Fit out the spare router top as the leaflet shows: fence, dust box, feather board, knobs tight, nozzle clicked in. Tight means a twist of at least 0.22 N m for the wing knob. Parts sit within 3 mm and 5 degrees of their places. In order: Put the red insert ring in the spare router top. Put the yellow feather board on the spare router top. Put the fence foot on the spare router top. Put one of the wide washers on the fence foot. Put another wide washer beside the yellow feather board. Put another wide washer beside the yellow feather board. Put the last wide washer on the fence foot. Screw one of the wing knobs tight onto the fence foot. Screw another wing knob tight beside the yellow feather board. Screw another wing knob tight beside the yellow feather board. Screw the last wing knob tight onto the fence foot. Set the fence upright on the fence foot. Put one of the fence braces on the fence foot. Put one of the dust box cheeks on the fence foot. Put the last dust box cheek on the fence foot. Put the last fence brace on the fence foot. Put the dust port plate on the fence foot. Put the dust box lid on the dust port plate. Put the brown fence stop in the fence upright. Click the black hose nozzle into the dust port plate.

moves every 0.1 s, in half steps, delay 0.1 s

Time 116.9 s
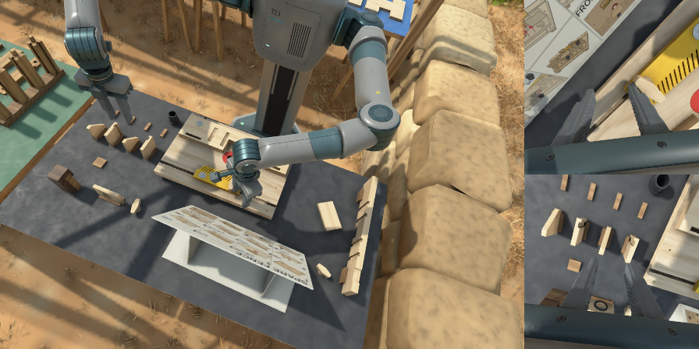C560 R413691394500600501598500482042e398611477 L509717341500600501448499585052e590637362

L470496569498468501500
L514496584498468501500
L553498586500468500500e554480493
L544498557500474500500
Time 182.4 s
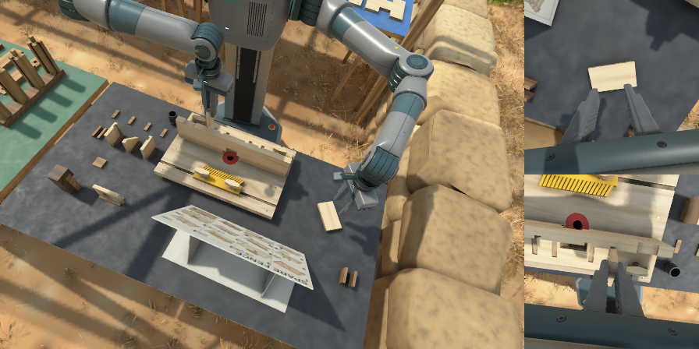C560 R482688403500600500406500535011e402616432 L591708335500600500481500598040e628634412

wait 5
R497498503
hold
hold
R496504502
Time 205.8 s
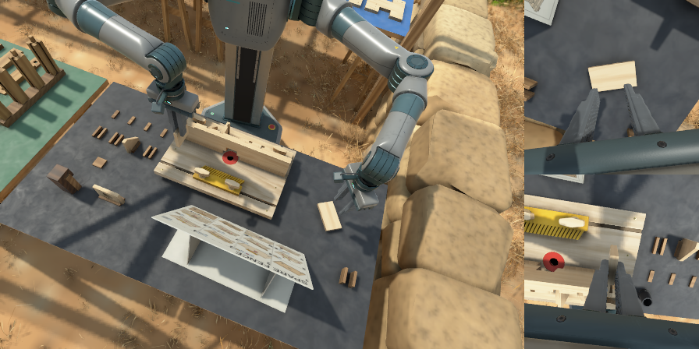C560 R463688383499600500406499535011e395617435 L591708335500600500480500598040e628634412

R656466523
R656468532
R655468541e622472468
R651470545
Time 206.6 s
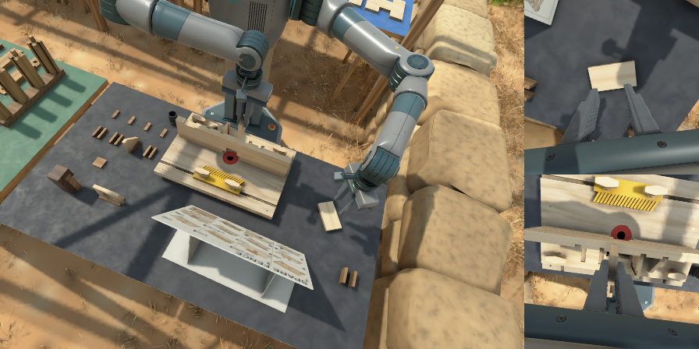C560 R511680391499600500406499535011e432610423 L591708335500600500480500598040e628634412

R512536508
hold
hold
hold
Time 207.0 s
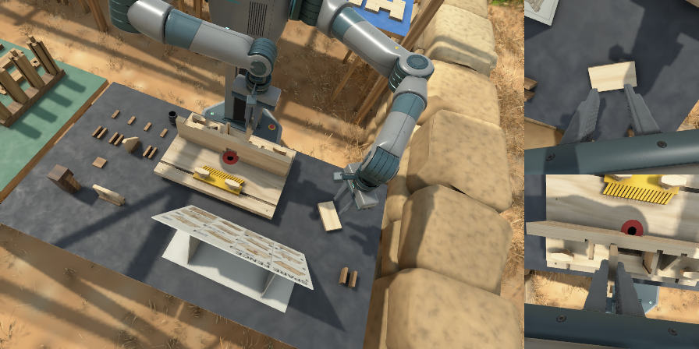C560 R515686392500600500406500535011e435613421 L591708335500600500480500598040e628634412

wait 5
R496498502
hold
hold
R497504503
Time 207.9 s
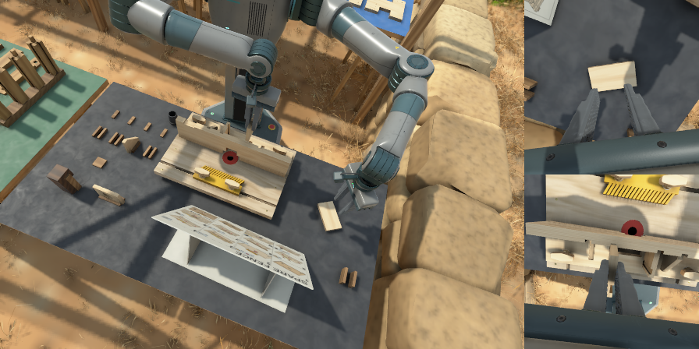C560 R515686392500600500406500535011e435613421 L591708335500600500480500598040e628634412

R497510503
R500514504
R499516503
R499516503
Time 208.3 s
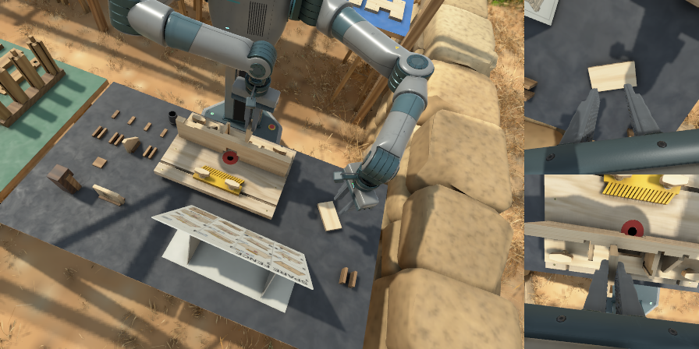C560 R515688392500600500406500535011e435614421 L591708335500600500480500598040e628634412

R497514503
R497510503
hold
hold
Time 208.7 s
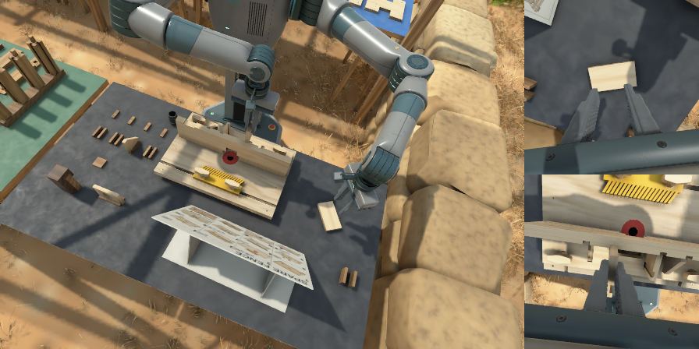C560 R515690392500600500406500535011e435616421 L591708335500600500480500598040e628634412

hold
R499518503
R498540501
R498558501
R498564501e505536491
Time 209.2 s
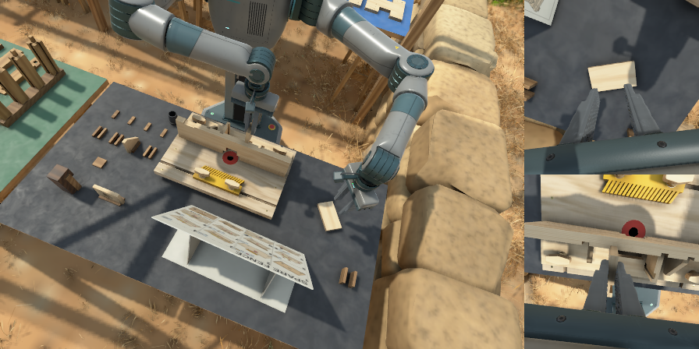C560 R515693392500600500406500535011e435617420 L591708335500600500480500598040e628634412

R496566502
R497562503
R497550503
R498536501
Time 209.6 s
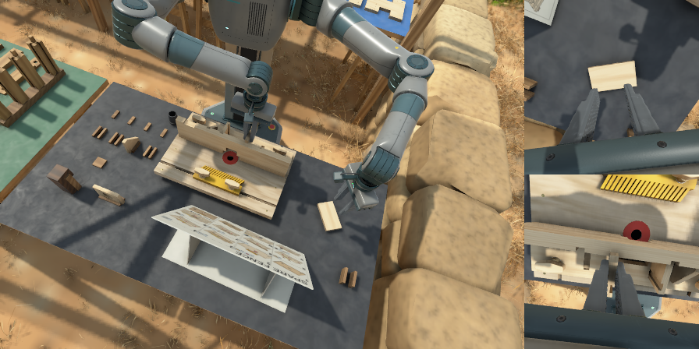C560 R515703392500600500406500535011e435623419 L591708335500600500480500598040e628634412

R498522501
R499518503
hold
hold
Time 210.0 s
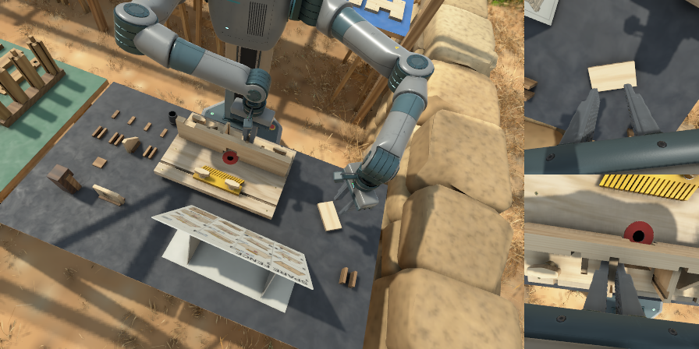C560 R515709392500600500406500535011e435626418 L591708335500600500480500598040e628634412

hold
R496500502500500500519
hold
hold
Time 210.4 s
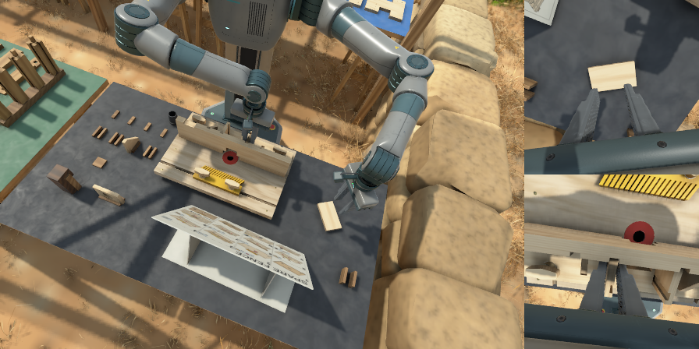C560 R515709392500600500406500535029e435626418 L591708335500600500480500598040e628634412

R499498503
hold
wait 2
R499488503
R499476503
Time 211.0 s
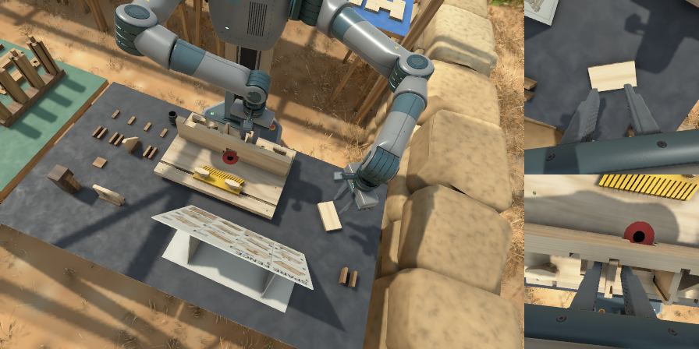C560 R515710392500600500406500535030e435626418 L591708335500600500480500598040e628634412

R499452503
R496430502
R493412503
R482404504
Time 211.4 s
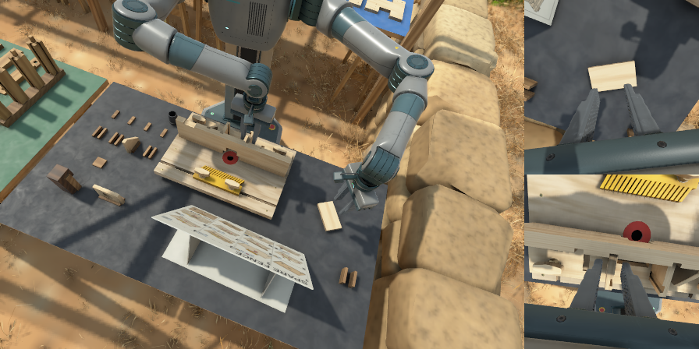C560 R515702392500600500406500535030e435623419 L591708335500600500480500598040e628634412

R452422505
R418446505e430470521
R382480506e398486527
R356502507
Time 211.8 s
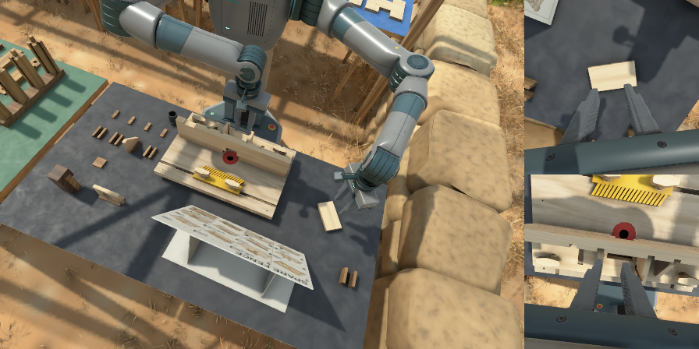C560 R507691392500600500406500535030e429616422 L591708335500600500480500598040e628634412

R339520508
R331526510500500500503
R328530509
R328528509e365526566
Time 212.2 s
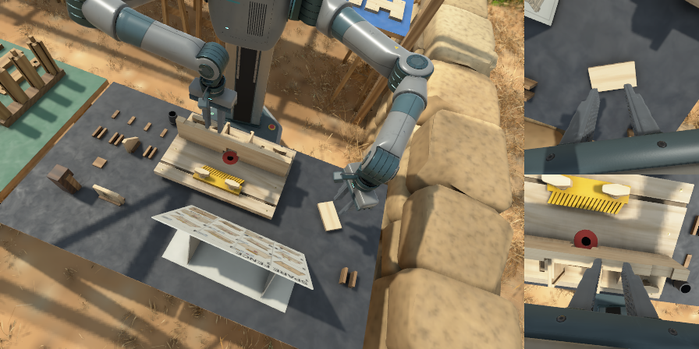C560 R482694393500600499406501535033e408617428 L591708335500600500480500598040e628634412

R328530509
R328530509
R328530509
R326530510e397534583
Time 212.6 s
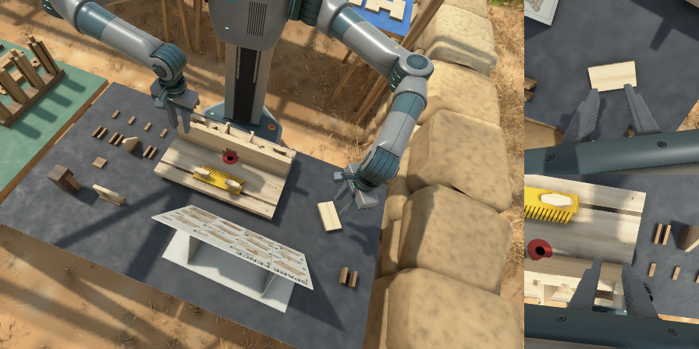C560 R458698394501600499406501535033e386621440 L591708335500600500480500598040e628634412

R326530510e405532586
R328530509e411528589
R331530510e421530587
R339534508e435528578
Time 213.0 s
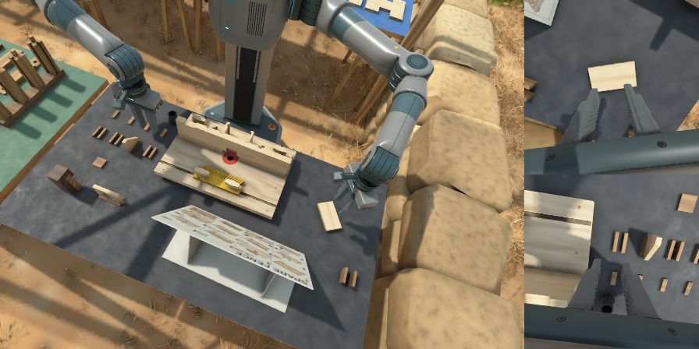C560 R428703395501600499406501535033e370626455 L591708335500600500480500598040e628634412

R378546508e456532553
R421554505
R462544504
hold
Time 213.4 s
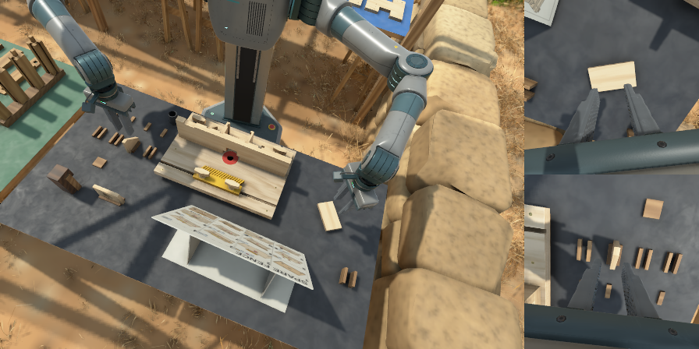C560 R409711396501600500406501535033e361631466 L591708335500600500480500598040e628634412

hold
hold
hold
hold
hold
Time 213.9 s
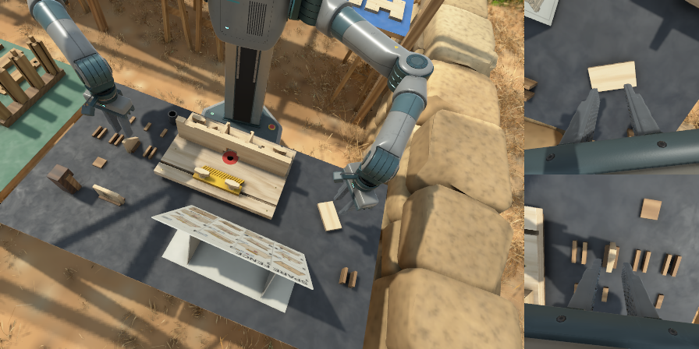C560 R408713397500600500406500535033e360633467 L591708335500600500480500598040e628634412

hold
R503498501
hold
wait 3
R498518501
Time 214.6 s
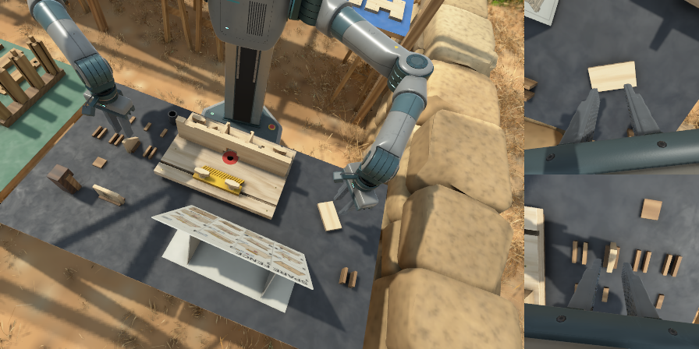C560 R408713396500600500406500535033e360633466 L591708335500600500480500598040e628634412

R498536501
R498550501
R500554500
R500552500500500500500
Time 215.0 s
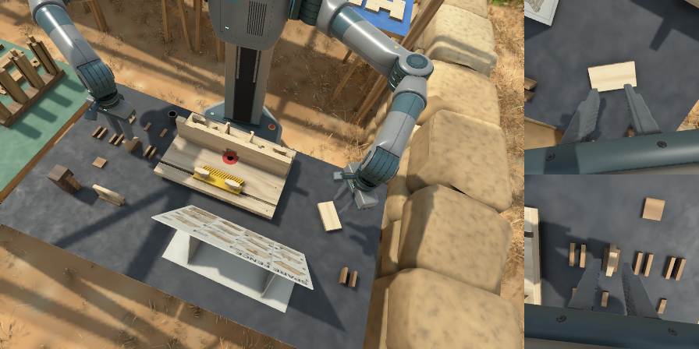C560 R408719396500600500406500535033e360635466 L591708335500600500480500598040e628634412

R501550502
R502540504
R501528502
R499516503
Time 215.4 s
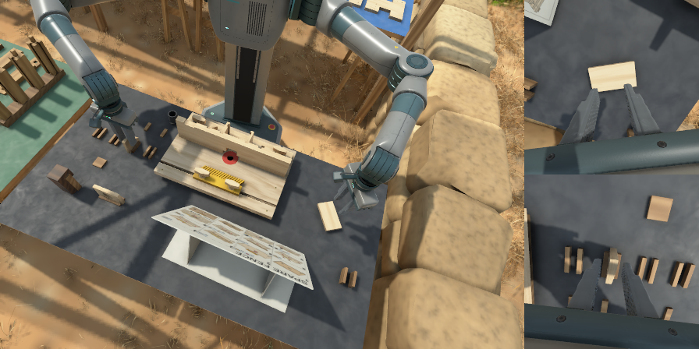C560 R408726396500600500406500535033e361639465 L591708335500600500480500598040e628634412

hold
hold
hold
R501498502500500500467
hold
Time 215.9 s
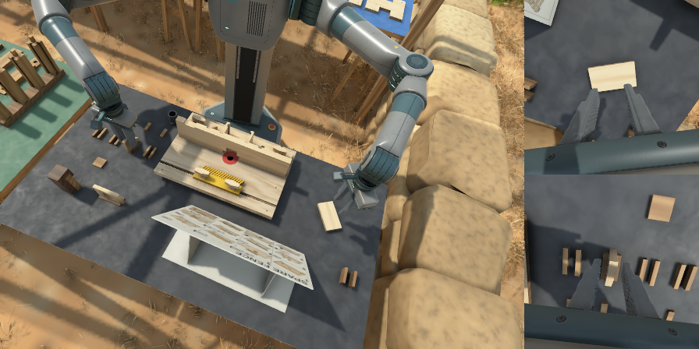C560 R408728396500600500406500535033e361640465 L591708335500600500480500598040e628634412

hold
hold
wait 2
R499480503
R503460501
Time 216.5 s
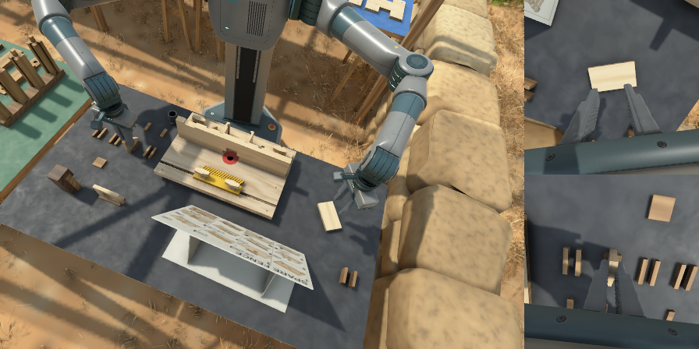C560 R408728396500600500406500535011e361640464 L591708335500600500480500598040e628634412

R523436494e514468483
R551424486e528460465
R588426471e550460437
R618434459e570464417
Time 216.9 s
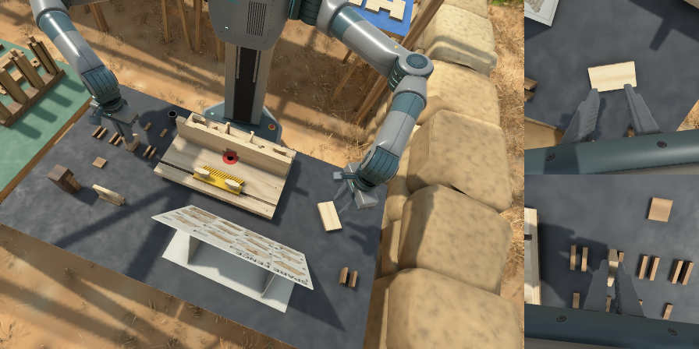C560 R411720395500600500406500535011e362636463 L591708335500600500480500598040e628634412

R640442451e589468402
R650446448e601470399
R653446449e609472402
R652446448e614472408
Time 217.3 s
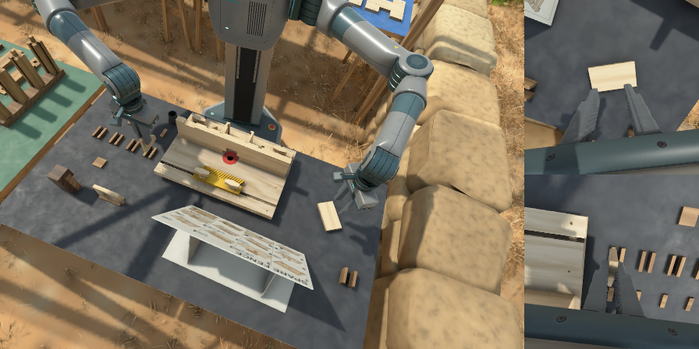C560 R431711387500600500406499535011e374630449 L591708335500600500480500598040e628634412

R653446449
R652448448
R653446449
R653446449
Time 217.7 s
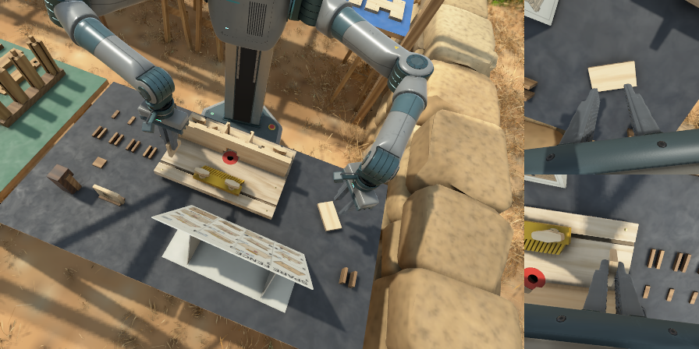C560 R455702378500600501406499535011e392626435 L591708335500600500480500598040e628634412

R651448455
R651448459e646478448
R648450478e638474461
R646450497
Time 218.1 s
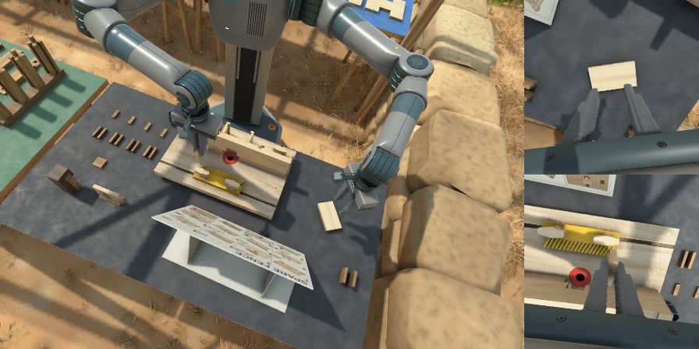C560 R479694370500600501406499535011e414622425 L591708335500600500480500598040e628634412

R642452523
R638452547
R635454568
R631458583
